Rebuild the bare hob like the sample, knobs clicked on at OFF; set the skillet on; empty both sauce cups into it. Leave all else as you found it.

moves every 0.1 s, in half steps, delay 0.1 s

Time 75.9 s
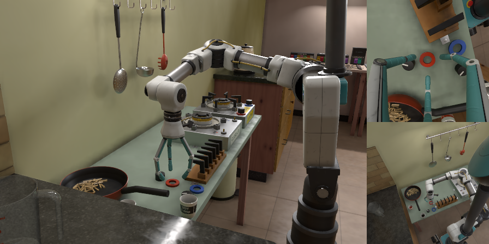C519 R490637506500600500519500402070t500459699i536521700m464521699e533538580

hold
hold
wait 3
R500508500t500505500i495497500m504498500
R501520502
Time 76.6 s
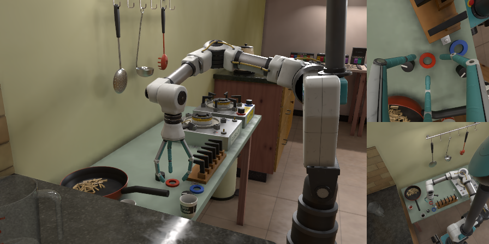C519 R490638506500600500519500402070t500459699i536521700m464521699e533539580

R501532502t500505500i495497500m504498500
R502532499500498500500t500504500i495497499m505497500
R502522499t500512497i485491496m515491497
R501512497t500502500i498499500m503499500
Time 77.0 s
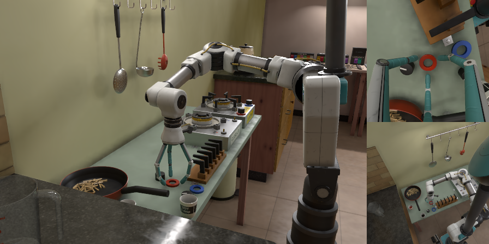C519 R490642507500600500519500402057t500465700i530517700m469518699e532542580

Rt500496501i505503501m496502501
Rt500495501i507504501m494503501
Rm496502501
Rm497502501
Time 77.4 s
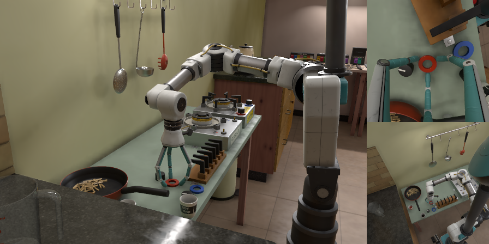C519 R490644507500600500520500402054t500466699i528516699m471516699e532542580

Rt500506500i495497500m503498500
Rt500511500i491495500m504498500
Rt500505500
Ri501500500m504498500
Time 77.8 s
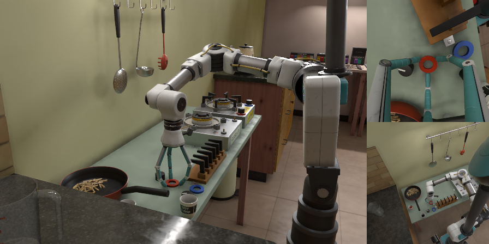C519 R490644506500600500520500402047t500471700i526515699m473516699e532542580

R502500499t500505499i495497499m506497499
Rt500513497i485491496m514492496
Rt500520494i476486492m523487492
Rt500519494i475485491m523486492
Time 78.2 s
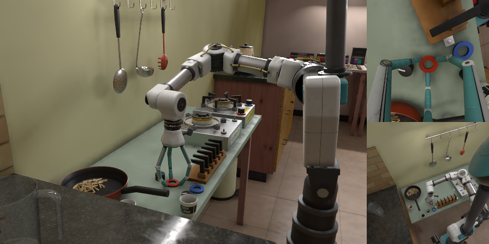C519 R490644507500600500520500402045t500473699i525515699m474515699e532542580

hold
Ri476485492
R501496497i476484492
R501492497m523486493
R501478497
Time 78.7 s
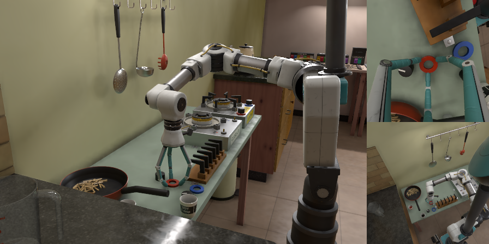C519 R490644507500600500520500402044t500474698i525515699m475515699e532543580

R501456497
R503428501
R507400503500498500500
R519390521500492500500
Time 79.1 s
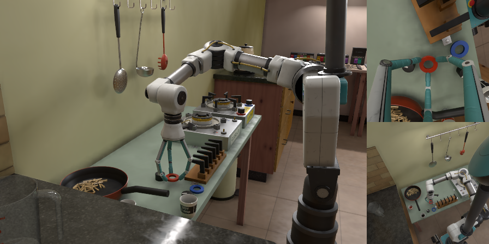C519 R490636507500600500520500402044t500474698i525515699m475515699e533540580

R537400550500484500500
R556422578500478500500
R566440598500474500500
R573452605502472499500e596480593
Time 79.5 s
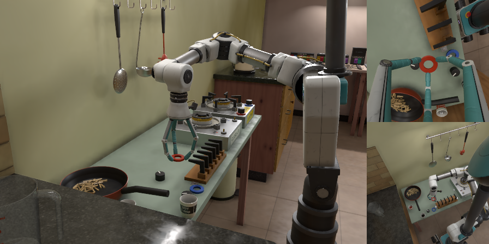C519 R496621515499600500529500404044t500474698i525515699m475515699e541532588

R574462607502472499500
R575468609502474499500
R575474609501474497500i476483491
R576476610502474499500
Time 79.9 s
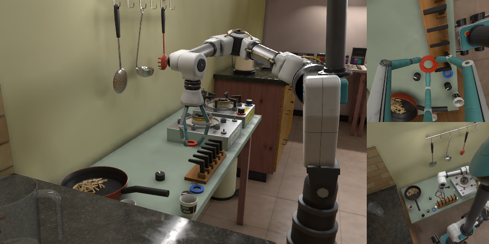C519 R508615534499600500543500410044t500474698i525515699m475515699e557529604

R576480610502474499500
R576484610502474499500e632524564
R576488610502474499500e638530558
R576492610502472499500e640530547
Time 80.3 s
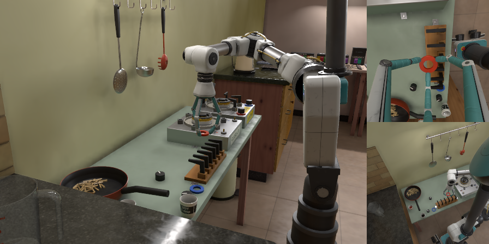C519 R520612553499600500556500417044t500474698i525515699m475515699e578532617

R576496610502472499500
R576500610502474499500
R576508610502474499500
R575516609502474499500
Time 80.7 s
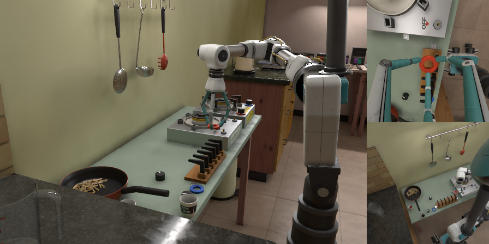C519 R533612571499600500569500427044t500474698i525515699m475515699e602538624

R573526605502474499500
R562540588502476499500
R544550560502482499500
R522546531502488499500
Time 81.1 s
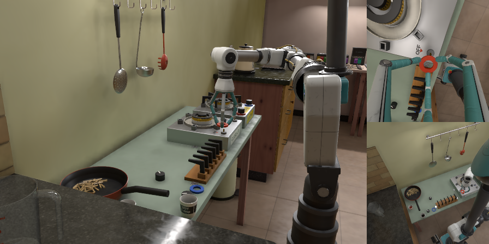C519 R544617589499600499578500438044t500474698i525515699m475515699e624548625

R508530509
R503512501
hold
hold
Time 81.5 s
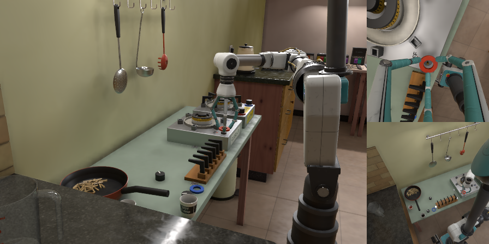C519 R546622591500600500581500441044t500474698i525515699m475515699e628550625

hold
R499504498
R496510501501500497500
R496514501
R497516499
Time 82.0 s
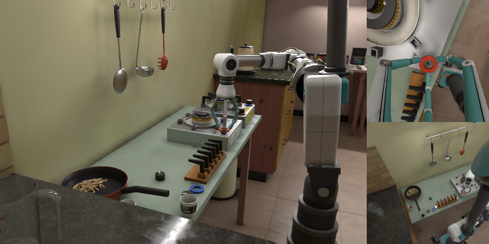C519 R546623592501600500581500441044t500474698i525515699m475515699e628550625

R501516497
R502516499
hold
R501504497
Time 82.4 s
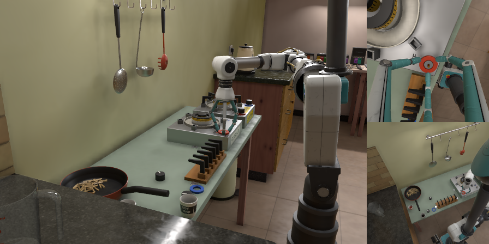C519 R546626592501600500581499441044t500474698i525515699m475515699e627551625

R501500497t501517496m523487493
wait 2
Rt500509498i487492497m511493497
R501498497t500500499i500500501m500499500
Rt500499500i501500500m499500500
Rt500499500i501501500m499501500
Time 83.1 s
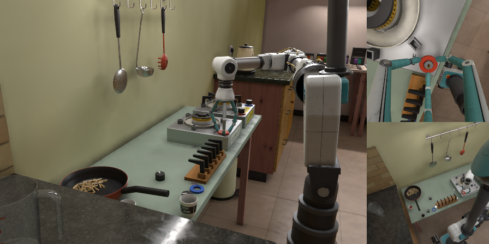C519 R546626592501600500581499441045t500472699i526515699m475515699e627551625

Rt500499500i502501500m499501500
Rt500498500i502501500m498501500
Rt500490500i508505500m492504500
R501494497t500489501i511507500m488506501
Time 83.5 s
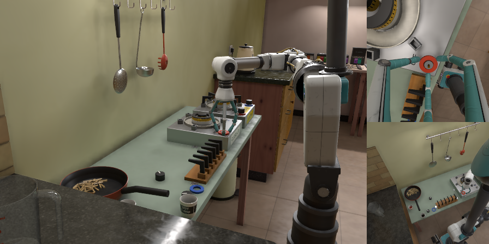C519 R546626592501600500581499441051t500469699i528516699m473517699e627551625

R498478487i511506500m488506501
R492460469t500496500i504502500m491504500
R478452433t500499500i498499500m501500500e453472504
R466454400500500500500m504498500e420460505
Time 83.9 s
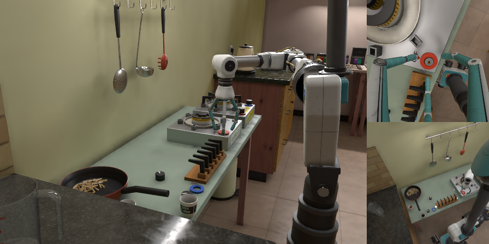C519 R545623589501600500581499441076t500459699i539522699m459523699e626550625

R457464375e391450501
R453474366e378450491
R454482363e368452483
R453486361e362458475
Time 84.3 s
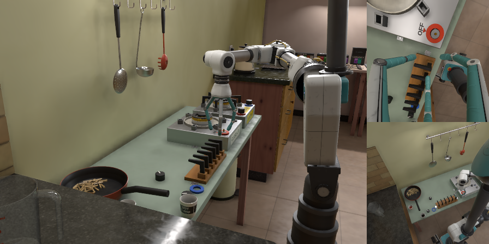C519 R538618570501600500581499441071t500459699i536521699m463521700e609542625

R455490360e360462464
R455494360e360464453
R455498360498500501500e360468443
R453500361e363472432
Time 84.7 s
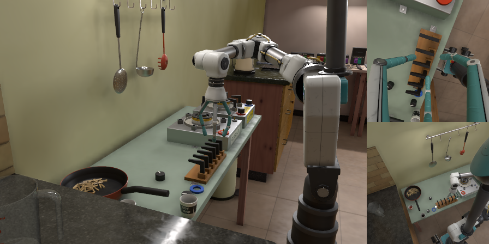C519 R530616548501600501581499441071t500459699i536521699m464521700e584534619

R453504361e369478423
R454508363e375482414
R454512363499502503500
R454514363
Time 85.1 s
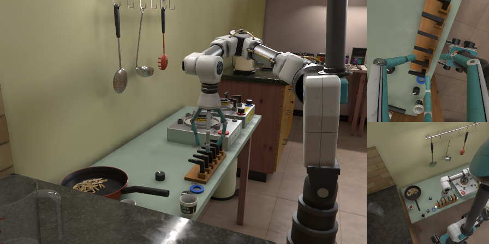C519 R522617525501600500580499441071t500459699i536521699m464521700e560529606

R456520362
R456532369
R465558394
R477584424
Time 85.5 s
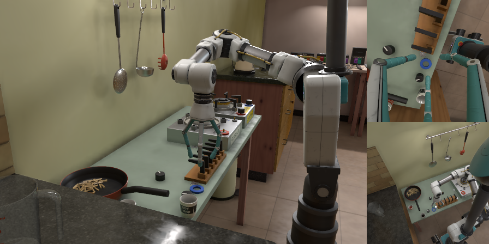C519 R514621503500600501580500440071t500459699i536521699m464521700e541529587

R488594460e463552465
R495586482e478542481
R498556494e491530497
Re497514499
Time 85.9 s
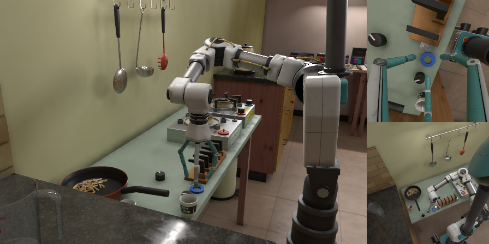C519 R511636496500600500580500440071t500459699i536521699m464521700e532537578

R503508498
hold
hold
hold
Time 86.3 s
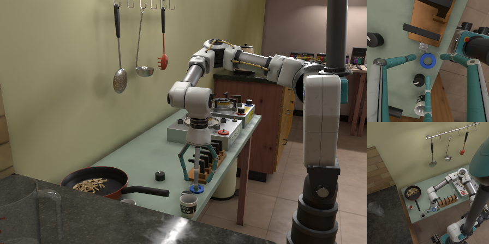C519 R512638496500600500580500440071t500459699i536521699m464521700e532538578

hold
R501508497t500503500i498499500m502499500
R501520497t500505500i496498500m504497500
R501530497t500505500i496498500m504497500
R499530498i496498500m504497500
R502522499t500504499i495497499m505497499
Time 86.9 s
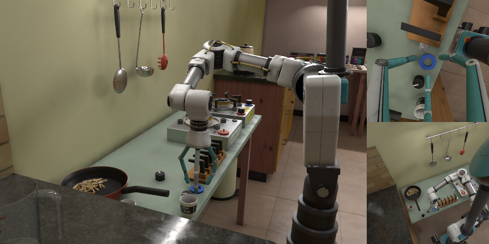C519 R512641496500600500580500440063t500463699i533519699m467519700e531540577

R502512499t500513498i485491497m515492497
Rt500502500i498499500m503499500
Rt500495501i504502501m496503501
Rt500494501i505503501m494504501
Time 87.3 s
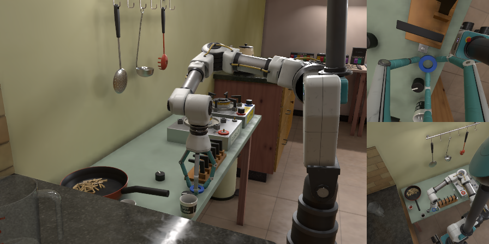C519 R512644496500600500580500440047t500470699i526515698m474515698e531541577

Rt500495501i504502501
Rt500505500i496498501m503498501
Rt500510500i492495501m508495501
Rt500505499i495497499m505497499
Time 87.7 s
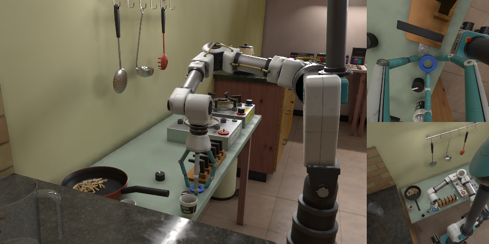C519 R511644496500600500580500440056t500466700i530517699m470517699e531541577

Rt500511497i485491496m515491496
Rt500518495i476486492m523487492
Rt500519495i475486492m524486492
Rt500517495
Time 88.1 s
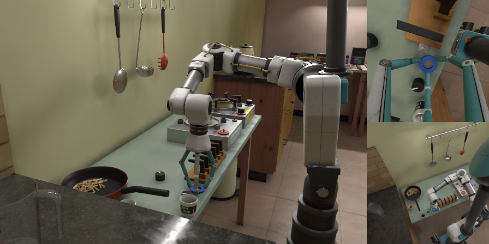C519 R512644496500600500580500440044t500473699i525515699m475514699e531541577

Rm524486492
R501498497
R501492497
R501478497
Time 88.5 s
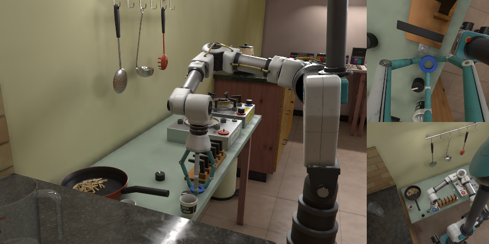C519 R511644496500600500580500440043t500474698i525515699m475514699e531541577

R501454497
R502426499
R502396499
R508386516500502500500
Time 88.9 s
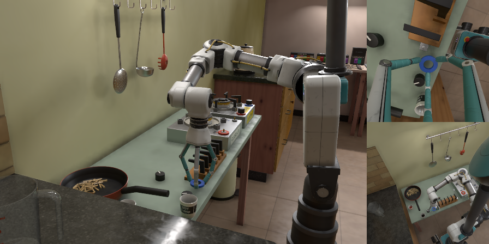C519 R511636496500600500580500440043t500474698i525515699m475514699e532538578

R522398548500506500500
R535424583500512500500e573460584
R545450609500514500500
R550466620502516499500m525487492
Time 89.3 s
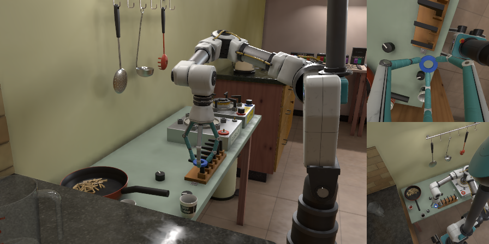C519 R515620504499600500578500437043t500474698i525515699m475514699e539530585

R553476625502516499500
R551478627502516499500
R551482627502516499500e631512599
R551484627502516499500e637518590
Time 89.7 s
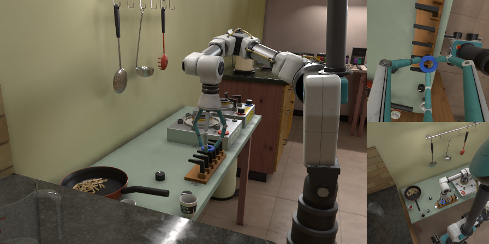C519 R523616526499600500571500430043t500474698i525515699m475515699e557529603

R551486627502518499500e645520580
R551488627502518499500e648530571
R553490625502518499500e655534562
R551490627502516499500
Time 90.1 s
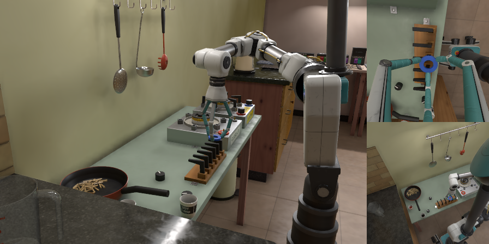C519 R531614547499600500564500423043t500474698i525515699m475515699e580532617

R551490627502516499500
R551492627502516499500i474486491
R551494627502516499500
R551496627502516499500
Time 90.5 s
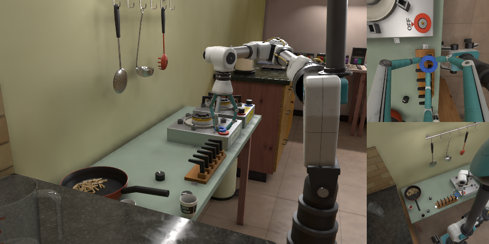C519 R539613569500600500557500418043t500474698i525515699m475515699e606539624

R551496627502516499500
R552498628502516499500
R552498628502518499500
R552500628502518499500
